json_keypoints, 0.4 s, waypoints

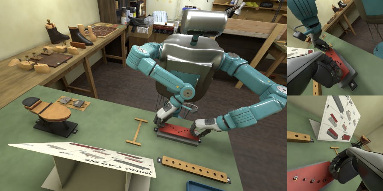R 507 -85 911, -1 0 -100, 59 -81 0, 5, tips 5 38 121, 24 61 125, 6 55 121. L 517 99 914, 2 0 -100, 6 100 0, 10, tips 12 -35 123, 24 -67 126, 6 -54 122. Base. Camera 939 -106 1478, -73 -15 -66, -25 97 6
{"right": {"points": [507.5, -84.8, 1031.3, 499.4, -74.8, 911.4, 514.1, -95.2, 911.3], "thumb": [5.2, 37.9, 121.3], "index": [24.4, 61.3, 124.7], "middle": [5.7, 54.6, 121.5]}, "left": {"points": [515.0, 98.6, 1033.9, 517.9, 113.4, 913.9, 516.2, 83.7, 913.9], "thumb": [12.2, -35.4, 122.7], "index": [23.5, -66.6, 126.5], "middle": [5.7, -53.5, 121.8]}, "base": [0.0, 0.0, 0.000]}

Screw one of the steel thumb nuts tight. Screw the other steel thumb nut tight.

{"right": {"points": [508.4, -80.9, 1033.4, 504.1, -72.0, 913.4, 512.8, -90.0, 913.4], "thumb": [16.2, 50.6, 118.4], "index": [22.4, 51.0, 122.0], "middle": [5.7, 51.9, 121.7]}, "left": {"points": [509.6, 96.5, 1033.2, 511.8, 106.8, 913.2, 506.8, 86.9, 913.2], "thumb": [14.4, -47.7, 119.4], "index": [21.5, -46.0, 120.0], "middle": [6.0, -57.2, 123.1]}}
